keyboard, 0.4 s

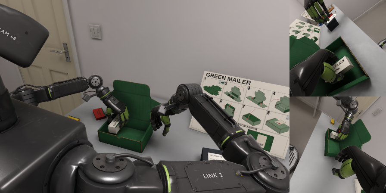R 53 506 618, 0 100 -1, -66 0 75, 30, tips 15 24 125, 21 69 126, 4 69 125, -13 70 122, -28 72 110. L -140 594 774, -2 100 -1, -93 -2 36, 35, tips 15 -20 124, 21 -70 125, 4 -69 126, -12 -69 122, -28 -67 109. Base. Camera 1488, -1 50 87, 100 1 0

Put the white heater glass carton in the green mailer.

R> a1 x1 L> f40 x15
